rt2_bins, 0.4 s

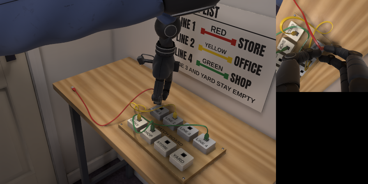R 556 -726 74, 2 4 -100, 100 -10 2, 0, tips 0 -12 159, 15 14 161, -15 1 156. Base. Camera -202 -790 605, 82 15 -55, 19 -98 1

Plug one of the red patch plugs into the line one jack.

0 126 122 128 132 125 206 255 128 129 128 128 127 127 128 128 128 128 128 128
